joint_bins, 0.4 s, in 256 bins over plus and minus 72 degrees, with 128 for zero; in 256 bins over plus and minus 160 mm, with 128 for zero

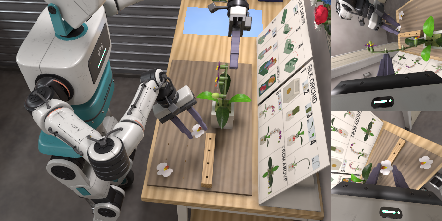R joints 103 40 -99 125 69 -80 -24, 471 -121 153, 48 3 -87, -81 -36 -46, 44. L joints 96 33 -80 67 139 -68 32, 573 18 326, 1 -87 -50, -1 50 -87, 0. Torso joints 380. Base. Camera 549 -896 1149, -15 64 -75, 99 16 -6

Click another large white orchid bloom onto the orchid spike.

142 117 117 139 111 122 89 86 128 129 128 129 128 128 128 0 129 128 128 128
